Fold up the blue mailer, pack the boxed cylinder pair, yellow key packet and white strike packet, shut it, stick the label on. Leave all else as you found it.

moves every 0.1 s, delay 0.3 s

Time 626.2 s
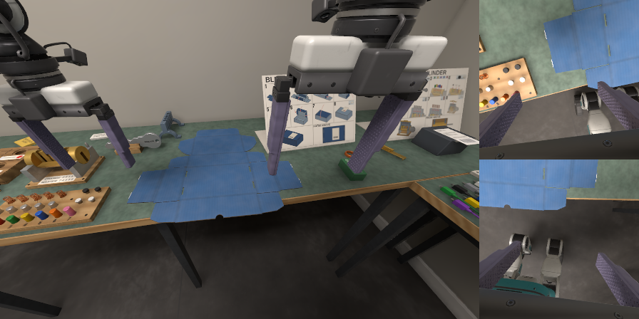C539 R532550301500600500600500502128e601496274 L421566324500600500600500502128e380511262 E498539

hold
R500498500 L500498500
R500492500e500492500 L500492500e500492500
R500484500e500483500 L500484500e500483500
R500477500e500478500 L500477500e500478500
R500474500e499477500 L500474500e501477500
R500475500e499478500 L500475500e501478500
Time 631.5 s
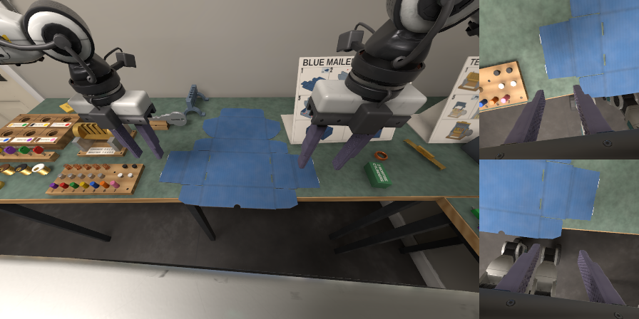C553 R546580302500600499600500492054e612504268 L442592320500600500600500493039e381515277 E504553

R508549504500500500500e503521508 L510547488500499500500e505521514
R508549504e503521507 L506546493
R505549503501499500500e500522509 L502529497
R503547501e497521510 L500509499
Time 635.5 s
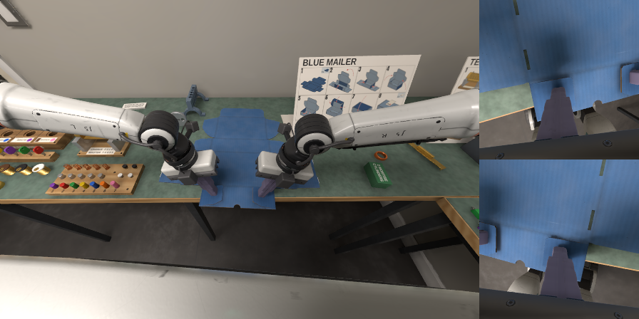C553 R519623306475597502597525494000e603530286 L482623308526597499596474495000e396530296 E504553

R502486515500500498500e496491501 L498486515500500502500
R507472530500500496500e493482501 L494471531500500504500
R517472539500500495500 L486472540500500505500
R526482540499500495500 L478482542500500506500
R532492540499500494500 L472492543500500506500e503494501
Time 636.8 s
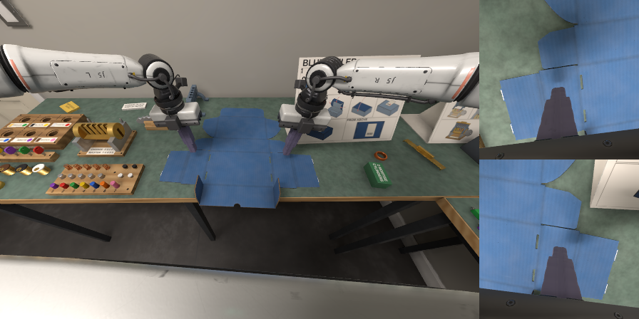C553 R545614343492600500600508494000e599528289 L460614348508600499600492494000e402527300 E504553

R502516505e493504503 L498517505
R499507501 L501508500
hold
hold
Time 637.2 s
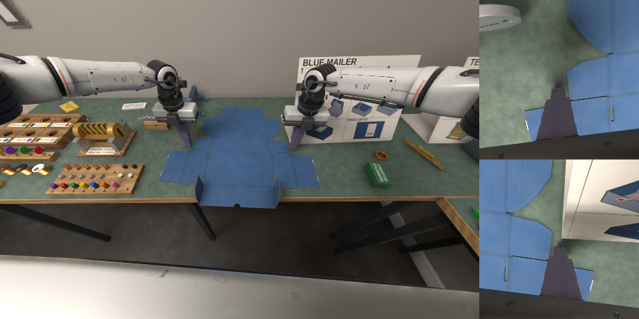C553 R554624354500600499600500494000e592535293 L452624361501600499600499494000e409533304 E504553

R497502501 L503502500
R495502502 L505501501
R493501503 L507501502e506496502
R492500503 L506500502e506498503
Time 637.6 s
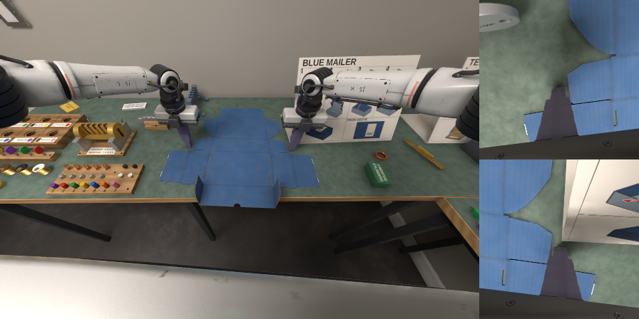C553 R554625355500600500600500494000e591535294 L452625361500600500600500494000e409534304 E504553

R495498502 L504498502e503498501
R496495501 L503495501e501496500
R495491500 L504491500e500496500
R495489500 L504489500
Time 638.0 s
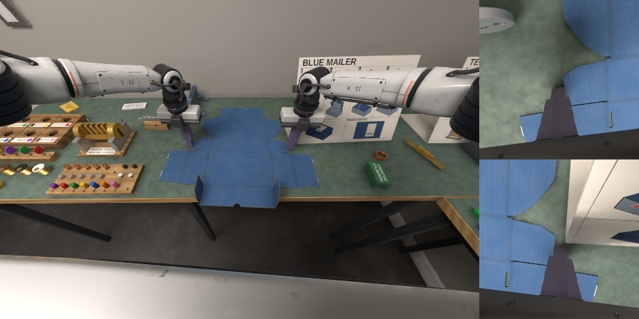C553 R553625356501600500600499494000e589535294 L454625361500600500600500494000e411533305 E504553

R494488500 L505488500
R493487500 L507487500
R491486500 L509485499
R488485500 L511484499
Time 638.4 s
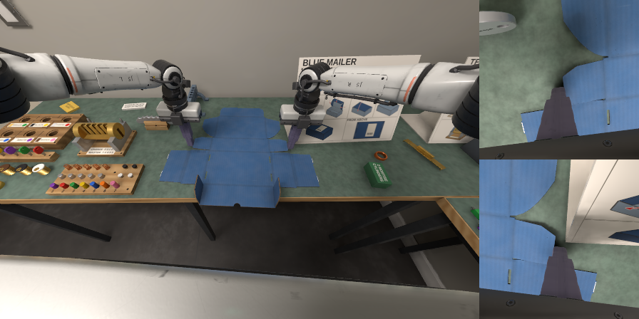C553 R552622356501600500600499494000e589533294 L455622362499600500600501494000e411532305 E504553

R485485500 L514485499
R483486500500500502500 L517487499
R481491501500500506500 L519490499500501494500
R479496501500500511500 L521495499499501489500
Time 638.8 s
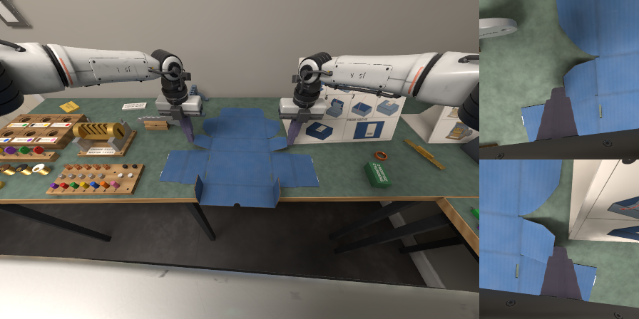C553 R550616356501600500600499494000e588530294 L457616362499600500600501494000e412529305 E504553

R477503501500500512500 L523503499499500488500
R476504501501500512500 L524504500500500488500
R475503501501500512500 L525503499500500488500
R475502501500500511500 L525502499500500489500
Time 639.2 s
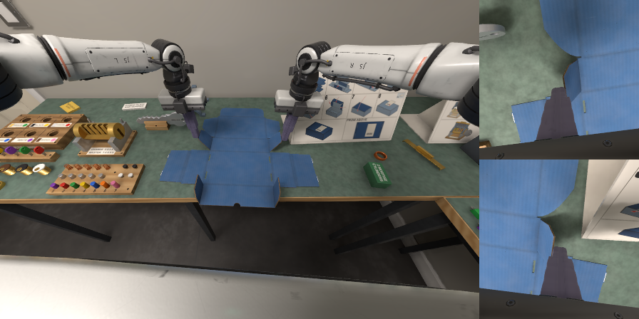C553 R543611357493600500600507494000e588530295 L464611361507600499600493494000e412528305 E504553

R476506501500500507500 L524507499499500493500
R476511501 L523511499
R479516501 L520516499500500499500
R484519501 L516519499
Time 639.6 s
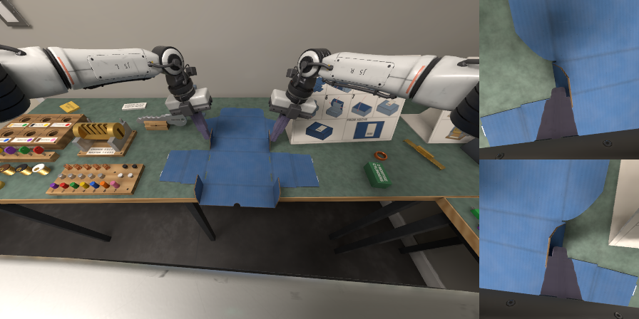C553 R533613357477597501597523494000e589534294 L474613360523597499597477494000e411533305 E504553

R489518500 L511518500e511505504
R492516500e493506502 L508515500e508504503
R496509500 L505508500
hold
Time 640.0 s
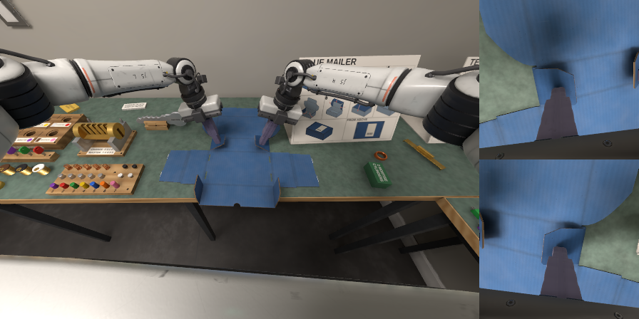C553 R524619358474597501596526494000e583538297 L483619360526597498596474494000e416537307 E504553

L501503500
hold
R499500498 L500500497500500500500
R502487484500499496500 L495487484500500504500
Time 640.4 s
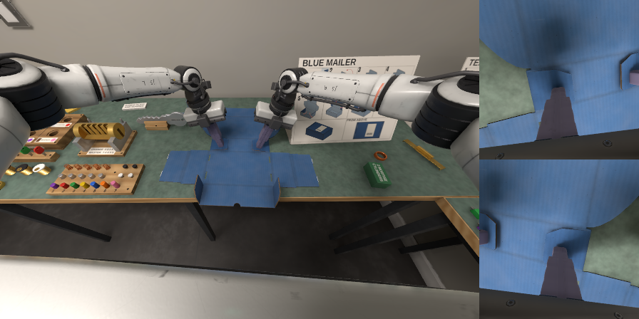C553 R522623358475597502597525494000e581540297 L485623360526597499596474494000e419538308 E504553

R509474469500499491500 L487474470500500509500
R523472465500500489500 L474472467501500511500
R536482469499501489500 L463481472500500511500
R545493477498500489500 L454493480499500511500
R550500482498500489500e521487487 L448501486499500511500e478489487
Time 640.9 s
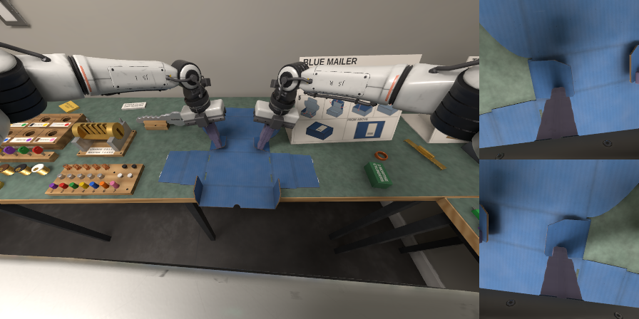C553 R523617351481598502598519495000e585533295 L482617353519598499598481494000e415531306 E504553

R552504484499500489500e520489487 L446504488500500512500e480491487
R552504484499500489500e520492487 L447504488500500512500e481494487
R552505484499500488500e519494487 L448505488500500511500e481496486
R551507486499500488500e517496488 L448508489500500511500
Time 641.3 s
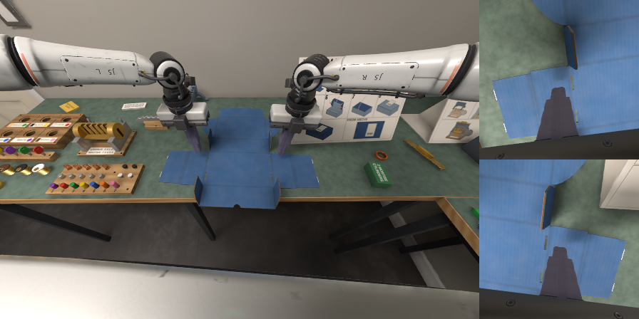C553 R541613339497600501600503494000e596524290 L463613344503600500600497494000e404524300 E504553

R546517488499500488500e511502493 L453517491500500512500
R537526492499500489500e504507499 L462526495500500511500e492517498
R521524496e499509503 L479525498500499507500e496520502
R505516499 L494516499
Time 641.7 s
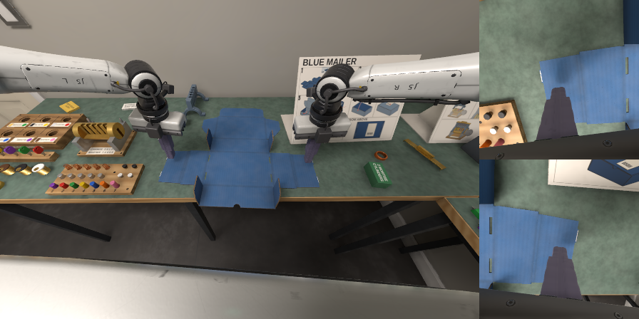C553 R564615332514599500599486494000e605522284 L440615339486599501599514494000e395522294 E504553

R499507500 L501507500
hold
hold
R497502499 L503502499
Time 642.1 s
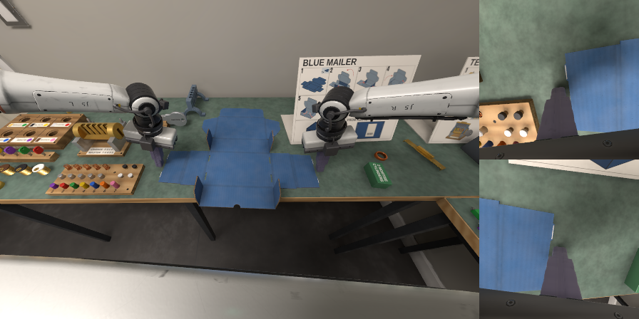C553 R574625330524597499597476494000e606525284 L430625338476597501597524495000e393528294 E504553

R495502499 L505502499
R492501498 L508501498
R491500498 L509500498
R494497499500500500500 L506497498
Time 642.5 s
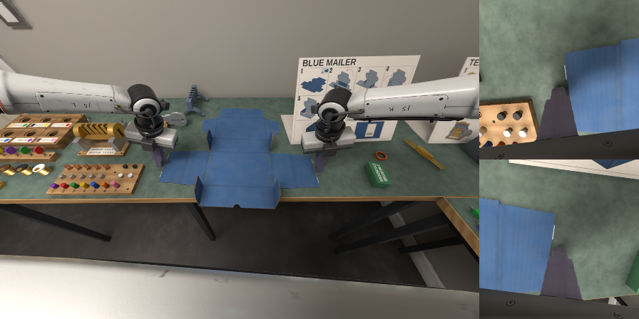C553 R574625330524597499597476494000e605525284 L430625338475597502597525495000e393528294 E504553

R496493500 L504493499
R495489500 L504490500
R494488500 L505488500
R493487501500500503500 L507486500499500497500
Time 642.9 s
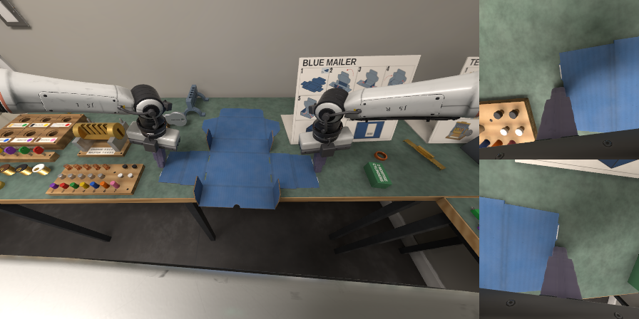C553 R572624329525597499597475494000e604525285 L431624337475597502597525495000e394528294 E504553

R491485501500500506500 L509485500499500494500
R488484500500500509500 L512484500500501492500
R486484501501500510500 L514484500500501490500
R481485501501500513500 L519485500500500486500
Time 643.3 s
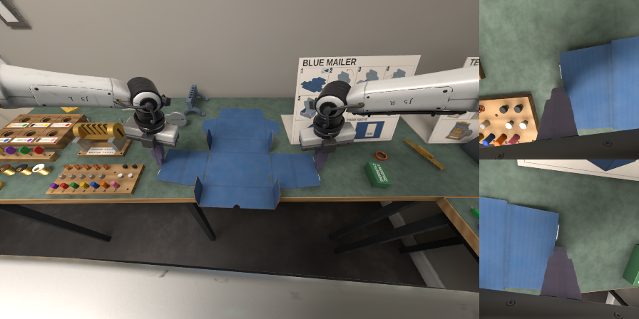C553 R571620329525597499597475494000e605523284 L432620337476597501597524495000e393526294 E504553

R475486501501500517500 L525487499499500483500
R468490501501499519500 L532491499499500481500
R464496501500499520500 L536495499499500481500
R461499501500500520500e507510496 L537496500499500481500e494506495
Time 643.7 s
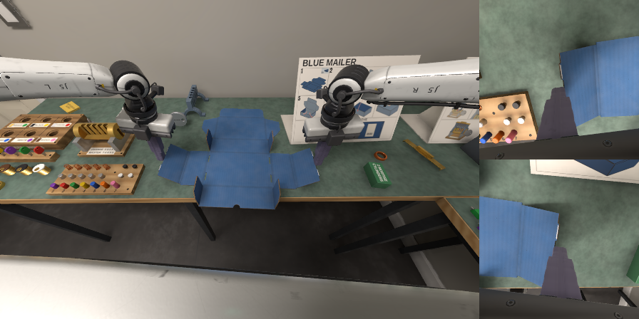C553 R567613330512599499599488494000e609521280 L436613337489599501599511495000e389525290 E504553

R461496502501500518500 L539494499500500481500e496506497
R461490502501500512500 L538491499500500488500e505500505
R463489502 L537489499
R463492502 L537491499
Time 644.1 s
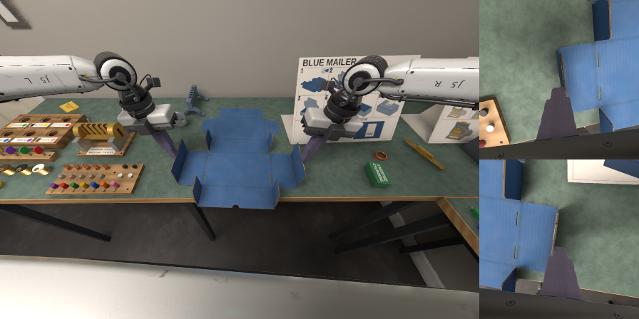C553 R553609330484599501599516494000e614524277 L450609336516599499599484494000e386527287 E504553

R463495501 L537495498
R464499501 L535500498
R468502502 L531502500
R481503501e486497508 L519502500
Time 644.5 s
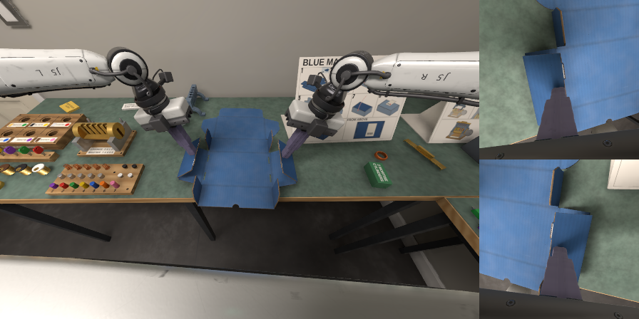C553 R537605331475597502597525494000e608524281 L467605335525597498597475494000e391525291 E504553

Re495496502
R499500500 L500500500
hold
hold
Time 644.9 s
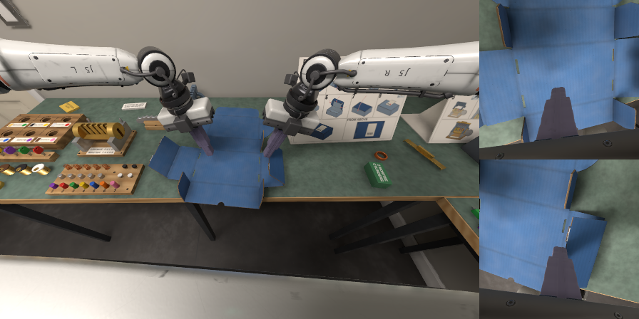C553 R524605332475597501597525494000e600523287 L479605334525597498597475494000e399525297 E504553

hold
hold
hold
R523493497499501493500 L521499501500501494500
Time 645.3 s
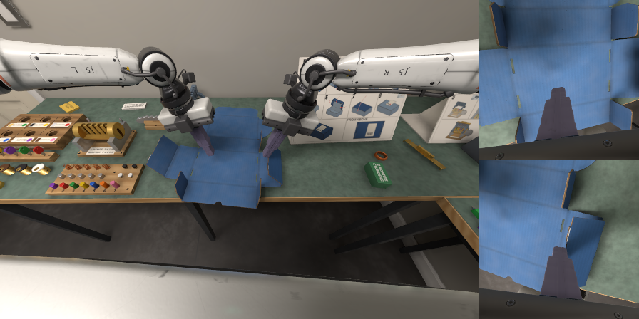C553 R523605332474597502596526494000e600522287 L480605335526597498596474494000e399525297 E504553

R546488494499502486500 L542501502499502487500e511510509
R555492493499503485500 L546511500499503485500
R556502493499503484500 L541522499499503485500
R549516494498503483500 L535532498499503484500
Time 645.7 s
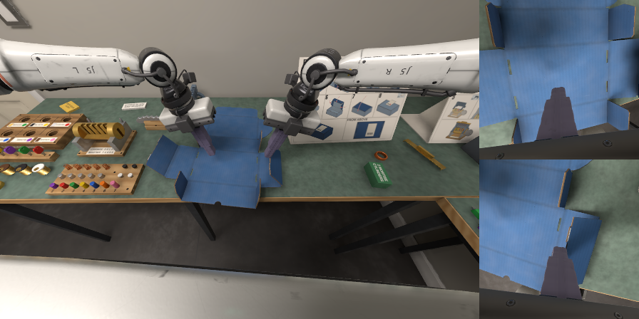C553 R527604331478598501597522494000e601521286 L483605335529596498595471494000e400526298 E504553

R538527496498503484500 L528536498499502485500
R520524498499502489500 L518528499500501490500
R505513499500500495500 L509518499
R499508500500500497500 L505512499
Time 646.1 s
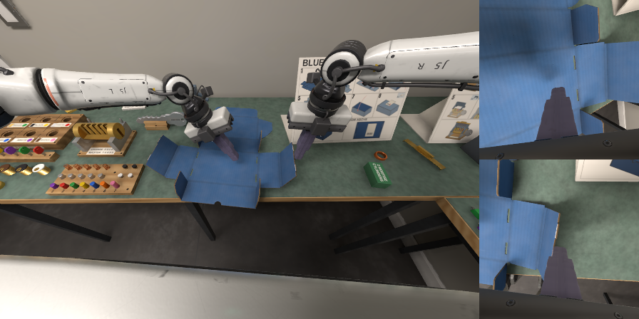C553 R550605328502600500599498489000e605517282 L501614334550587494586450491000e404537302 E504553

R496507500 L504511500
R489500501501500505500e501499499 L502507500
R481492503501500513500 L501507499
R475490504501500517500
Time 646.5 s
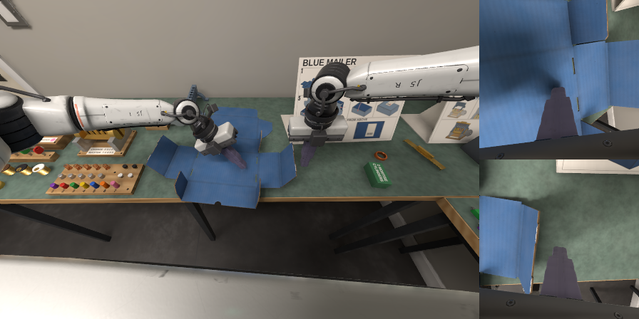C553 R555612327513599498598487488000e602519285 L507623333557582493581442490000e406546303 E504553

R471493504502500518500
R466496504502500518500
R463496504502500517500
R463493504501500511500e494503505
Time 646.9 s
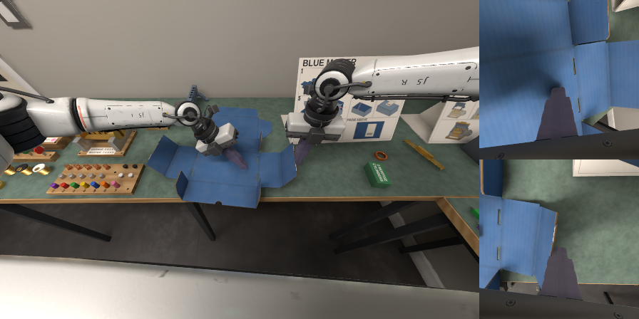C553 R548610329497600500599503487000e605520283 L507623334557582493581442490000e406546303 E504553

R463489504e481495512
R463490504e475494515
R464494505e473496515
R465499505e473499514
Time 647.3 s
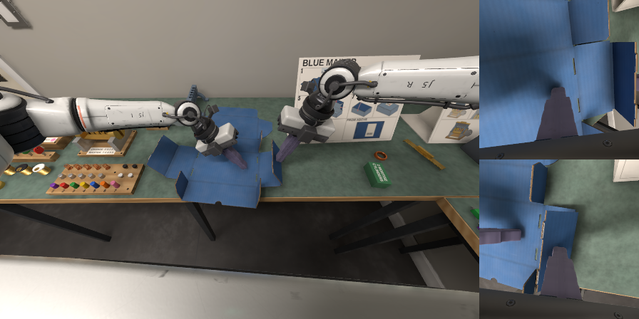C553 R532607330475597503596525488000e606524283 L507623334557582493581442490000e406546303 E504553

R468502504e475501512
R481502503e486501507 Le503499503
Re496500502
hold
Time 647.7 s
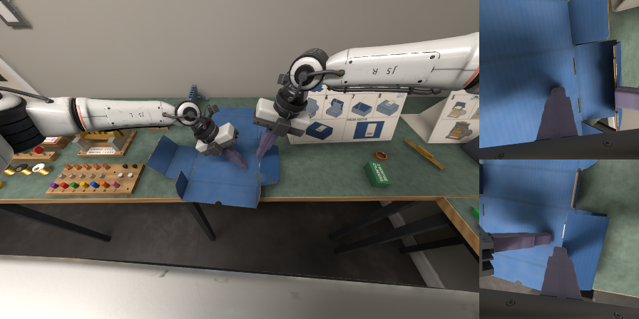C553 R516604332475597503596525488000e594522290 L507623334557582493581442490000e406546303 E504553

R501501500
R501500497500500500522
R507493480500500496500
R512485462499500491500
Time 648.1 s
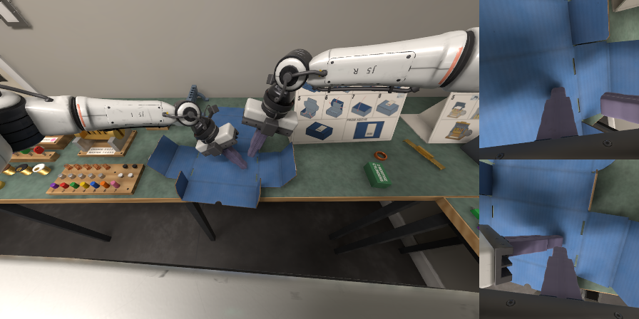C553 R511605333475597503596525488000e590522292 L507623334557582493581442490000e406545303 E504553

R511485451499500489500
R507492448498500488500e492472493
R504506451498500488500
R502517458498500489500
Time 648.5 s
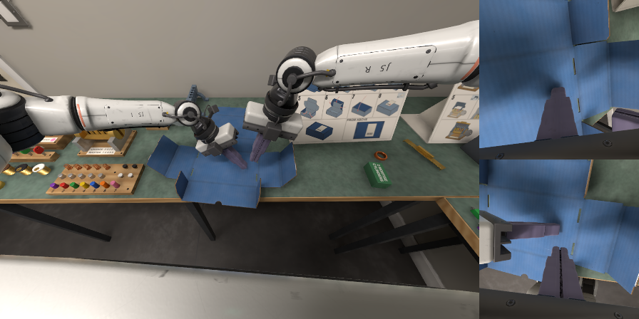C553 R514602324481598503597519488012e592517290 L507623334557582493581442490000e406545303 E504553

R501514476498500493500
R500505493
hold
hold
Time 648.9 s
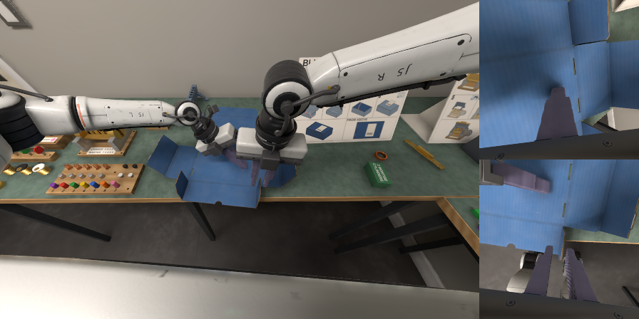C553 R515603303498600501599502487022e586508289 L507623334558582493581442490000e407545303 E504553

R500520500
R500537499
R501528500
R501509501
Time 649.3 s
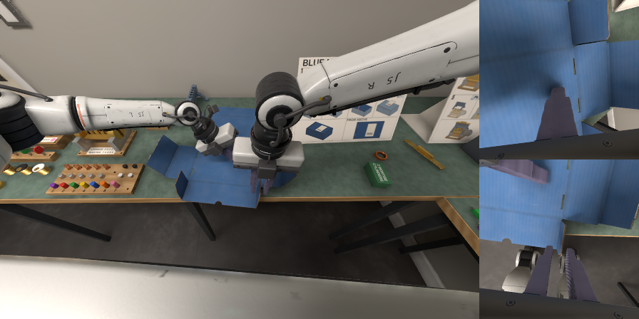C553 R515604301500600500599500487022e584508290 L507623334557582493581442490000e406545303 E504553

hold
R500500500500500500491
hold
hold
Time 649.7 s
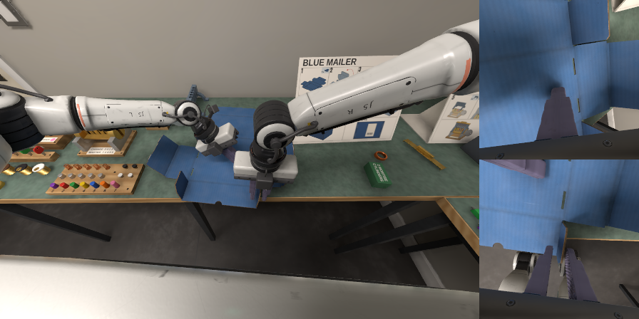C553 R515615300500600500599500487022e582514293 L507623334557582493581442490000e406545303 E504553

hold
R500500501500500500494
hold
R500500502500500500497
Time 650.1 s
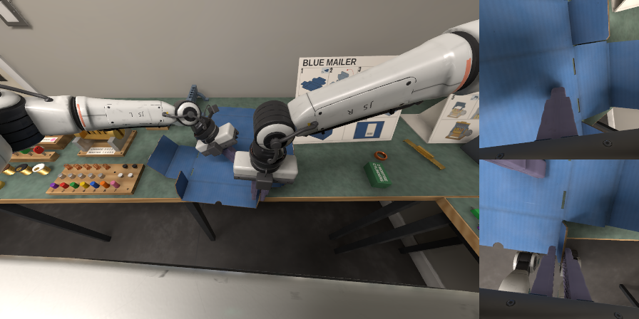C553 R515615300500600500599500487013e582514293 L507623334557582493581442490000e406545303 E504553

R501497505
R502493510
R502488517e503494497
R502486524e502494497
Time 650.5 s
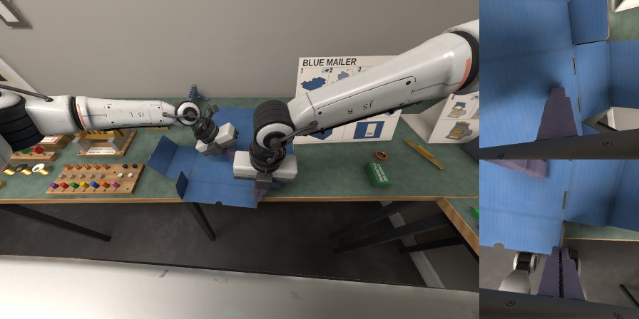C553 R515614301500600500599500488002e582514293 L508623334558581494581442490000e406545303 E504553

R502488531e501498499
R502493535e501500500
R502499537
R502505536
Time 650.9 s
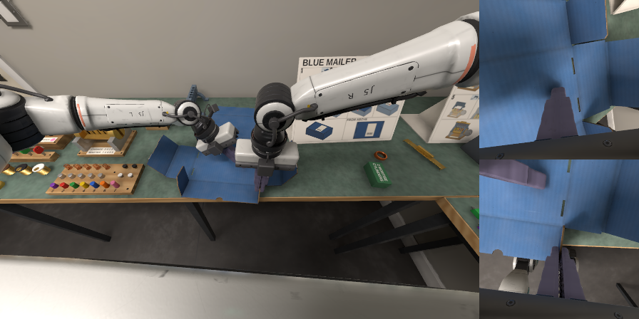C553 R516610307500600498599499489003e583513292 L508623335558581495581442490000e406545303 E504553

R502511531501501500500
R502514526498502500500
R501515520493502501500
R500513513487502501500
